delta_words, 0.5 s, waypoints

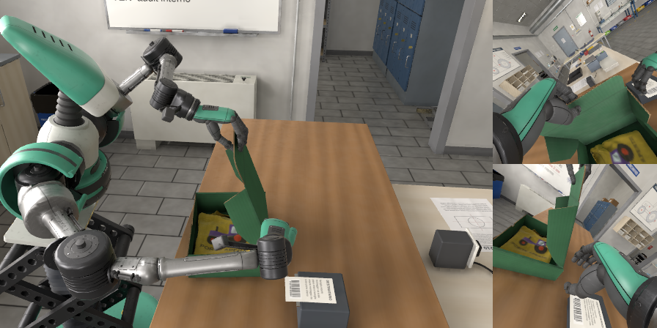R 53 633 715, -2 92 40, 21 -39 90, 47, tips 15 17 124, 21 78 126, 4 79 125, -12 79 122, -27 81 109. L -24 475 922, 42 91 -5, -91 42 -1, 0, tips 16 -44 122, 21 -57 125, 4 -58 125, -12 -58 122, -28 -57 110. Base. Camera 1597, 0 49 87, 100 -1 0

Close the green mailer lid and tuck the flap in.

R right 30 down 10 away 50 tipnear 1 ccw 5 tipright 1 open 1t500499500i500499500m500498500r500500500l500499500 L right 12 up 4 tipleft 3 open 1t501487494i499510496m499503498r499501500l501502500 B500500500
